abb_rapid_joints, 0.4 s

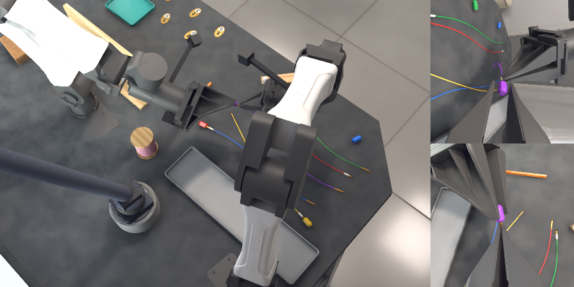R joints 28 20 94 70 52 83, 296 -18 125, -34 52 -78, 84 54 -1, 2. L joints 61 -22 159 -24 93 -112, 279 10 126, 49 -77 -40, -13 -52 84, 20. Camera -44 -473 1073, 22 40 -89, 77 -64 -9
T_ROB_R: MoveAbsJ [27.7,20.4,94.3,69.8,51.7,83.4], vmax, fine, tool0;
T_ROB_R: g_MoveTo 2.1;
T_ROB_L: MoveAbsJ [60.8,-21.6,159.3,-23.8,92.8,-111.7], vmax, fine, tool0;
T_ROB_L: g_MoveTo 19.5;

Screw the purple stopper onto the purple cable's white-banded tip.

T_ROB_R: g_MoveTo 0.0;
T_ROB_L: MoveAbsJ [61.3,-22.2,156.2,-20.5,93.5,-90.8], vmax, fine, tool0;
T_ROB_L: g_MoveTo 36.4;
